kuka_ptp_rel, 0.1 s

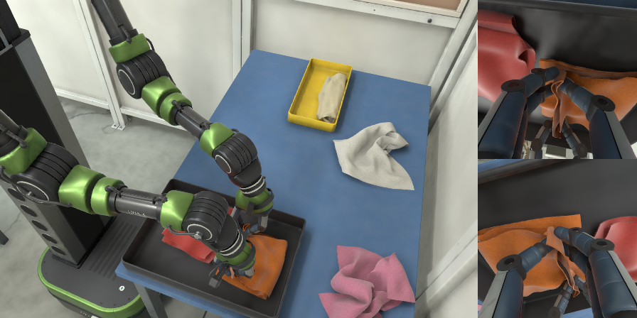R joints -7 19 75 -3 -61 -165, 627 -145 36, -11 11 -99, -99 10 12, 0, tips 0 -8 145, 12 4 146, -12 5 148. L joints -24 25 66 -6 -57 -149, 615 -37 37, -12 -20 -97, 99 1 -12, 0, tips 0 7 147, 12 -6 148, -12 -5 147. Torso joints 680. Base. Camera 791 -508 892, -25 61 -75, 93 38 0

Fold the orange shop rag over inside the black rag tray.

R: PTP_REL {A1 -0.01, A2 0.15, A3 -0.23, A4 0.03, A5 -0.28, A6 0.04}
L: PTP_REL {A1 -0.01, A2 0.15, A3 -0.34, A4 -0.01, A5 -0.14, A6 -0.01}
